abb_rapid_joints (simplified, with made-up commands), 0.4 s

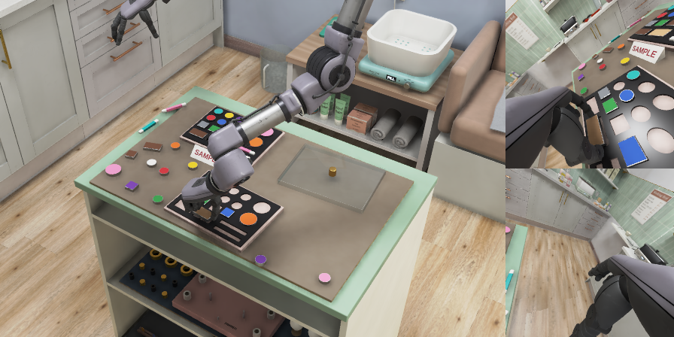R joints 10 9 89 9 -62 0, 544 -327 210, 0 0 -100, 100 0 0, 96, tips 15 -12 123, 26 105 124, 5 106 125, -16 106 122, -40 102 103. L joints 18 12 52 49 -53 -71, 495 306 45, 0 1 -100, -71 70 1, 31, tips 14 -15 124, 23 -78 126, 5 -45 64, -12 -42 58, -28 -40 52. Torso joints 693. Base. Camera 725 1492 1222, -22 -73 -65, -96 29 0
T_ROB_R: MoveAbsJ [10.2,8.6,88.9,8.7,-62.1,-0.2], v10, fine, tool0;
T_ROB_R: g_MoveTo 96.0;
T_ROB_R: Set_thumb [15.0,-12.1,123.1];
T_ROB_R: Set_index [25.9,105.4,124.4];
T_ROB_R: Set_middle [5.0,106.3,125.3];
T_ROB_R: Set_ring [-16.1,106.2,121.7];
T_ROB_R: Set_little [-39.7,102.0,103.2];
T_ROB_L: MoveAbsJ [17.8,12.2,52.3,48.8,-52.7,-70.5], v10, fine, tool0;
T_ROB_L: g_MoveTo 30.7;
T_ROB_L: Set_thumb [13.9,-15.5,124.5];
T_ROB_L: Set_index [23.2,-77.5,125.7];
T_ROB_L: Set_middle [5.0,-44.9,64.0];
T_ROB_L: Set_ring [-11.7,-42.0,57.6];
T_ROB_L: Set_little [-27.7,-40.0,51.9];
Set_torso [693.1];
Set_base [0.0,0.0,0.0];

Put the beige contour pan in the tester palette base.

T_ROB_L: MoveAbsJ [18.9,12.0,49.6,49.5,-51.6,-72.2], v30, fine, tool0;
T_ROB_L: g_MoveTo 28.4;
T_ROB_L: Set_thumb [14.4,-15.9,124.4];
T_ROB_L: Set_index [23.2,-77.0,125.7];
T_ROB_L: Set_ring [-11.4,-41.2,58.2];
T_ROB_L: Set_little [-27.4,-39.6,52.3];
Set_base [0.0,0.1,0.0];
